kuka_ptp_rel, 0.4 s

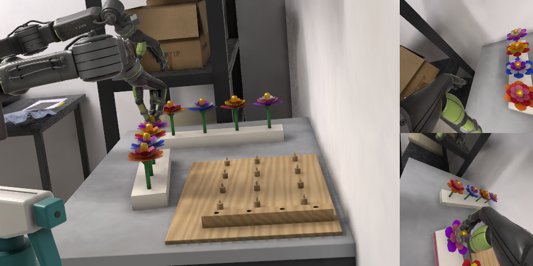R joints 107 62 -104 122 67 -63 55, 474 -219 147, 1 0 -100, 98 20 0, 9, tips 15 35 124, 25 58 126, 6 59 125, -11 43 56, -22 42 51. L joints 99 12 -82 64 -115 79 -128, 647 36 234, 0 0 -100, -100 0 0, 96, tips 15 12 123, 21 -106 124, 4 -106 125, -13 -107 122, -28 -104 102. Torso joints 379. Base. Camera -356 -1619 482, 56 79 -24, 80 -59 -10

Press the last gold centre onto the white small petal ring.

R: PTP_REL {A1 0.49, A2 0.07, A3 0.49, A4 0.09, A5 0.77, A6 -0.60, A7 -0.32}
R: GRIP(0.0)
R: SET_thumb({thumb_x -1.0, thumb_y -9.4, thumb_z 3.4})
R: SET_index({index_x 0.8, index_y 4.6, index_z 1.4})
R: SET_middle({middle_x 0.0, middle_y 3.5, middle_z 1.6})
R: SET_ring({ring_x 0.2, ring_y -1.2, ring_z 2.0})
R: SET_little({little_x 0.6, little_y -1.0, little_z 2.1})
L: PTP_REL {A1 0.02, A2 0.11, A3 0.00, A4 0.24, A5 -0.02, A6 0.05, A7 0.12}
